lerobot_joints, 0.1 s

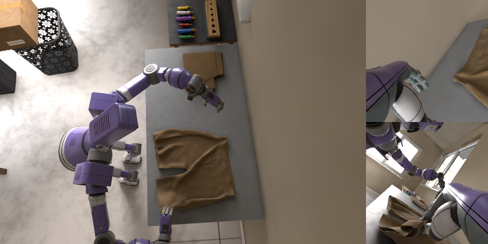R joints 83 77 -59 77 163 -88 -101, 438 -320 112, 2 68 -74, 2 74 68, 0, tips 15 39 124, 22 50 126, 4 48 125, -12 47 122. L joints 115 51 -60 80 77 -71 4, 657 267 192, 7 -3 -100, -92 37 -7, 69, tips 15 -5 125, 21 -89 126, 4 -89 125, -13 -89 122. Torso joints 326. Base. Camera 561 -323 1627, -4 32 -95, 100 8 -2
{"right_j1.pos": 82.7, "right_j2.pos": 77.2, "right_j3.pos": -59.1, "right_j4.pos": 77.2, "right_j5.pos": 163.5, "right_j6.pos": -88.0, "right_j7.pos": -100.5, "right_grip.pos": 0, "right_thumb_x.pos": 14.9, "right_thumb_y.pos": 39.0, "right_thumb_z.pos": 124.1, "right_index_x.pos": 22.1, "right_index_y.pos": 50.1, "right_index_z.pos": 125.6, "right_middle_x.pos": 3.7, "right_middle_y.pos": 47.8, "right_middle_z.pos": 124.8, "right_ring_x.pos": -12.5, "right_ring_y.pos": 46.5, "right_ring_z.pos": 121.6, "left_j1.pos": 114.8, "left_j2.pos": 50.9, "left_j3.pos": -59.6, "left_j4.pos": 80.5, "left_j5.pos": 77.4, "left_j6.pos": -71.2, "left_j7.pos": 4.2, "left_grip.pos": 72, "left_thumb_x.pos": 14.7, "left_thumb_y.pos": -4.9, "left_thumb_z.pos": 124.8, "left_index_x.pos": 20.9, "left_index_y.pos": -88.5, "left_index_z.pos": 125.7, "left_middle_x.pos": 4.0, "left_middle_y.pos": -88.5, "left_middle_z.pos": 125.5, "left_ring_x.pos": -12.8, "left_ring_y.pos": -89.2, "left_ring_z.pos": 121.5, "t1.pos": 325.6, "forward.pos": 0.0, "left.pos": 0.0, "turn_left.pos": 0.0}

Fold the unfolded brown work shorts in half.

{"right_j1.pos": 68.0, "right_j2.pos": 72.9, "right_j3.pos": -40.8, "right_j4.pos": 75.0, "right_j5.pos": 163.8, "right_j6.pos": -90.3, "right_j7.pos": -98.1, "right_grip.pos": 0, "right_thumb_x.pos": 21.5, "right_thumb_y.pos": 82.1, "right_thumb_z.pos": 97.2, "right_index_x.pos": 17.2, "right_index_y.pos": 21.9, "right_index_z.pos": 109.3, "right_middle_x.pos": 5.4, "right_middle_y.pos": 35.4, "right_middle_z.pos": 117.1, "right_ring_x.pos": -12.5, "right_ring_y.pos": 46.5, "right_ring_z.pos": 121.6, "left_j1.pos": 114.5, "left_j2.pos": 50.9, "left_j3.pos": -59.7, "left_j4.pos": 80.5, "left_j5.pos": 77.4, "left_j6.pos": -71.0, "left_j7.pos": 4.2, "left_grip.pos": 71, "left_thumb_x.pos": 14.8, "left_thumb_y.pos": -4.9, "left_thumb_z.pos": 124.8, "left_index_x.pos": 21.4, "left_index_y.pos": -89.0, "left_index_z.pos": 125.0, "left_middle_x.pos": 4.4, "left_middle_y.pos": -88.5, "left_middle_z.pos": 125.6, "left_ring_x.pos": -12.8, "left_ring_y.pos": -89.3, "left_ring_z.pos": 121.5, "t1.pos": 327.3, "forward.pos": 0.0, "left.pos": 0.0, "turn_left.pos": 0.0}
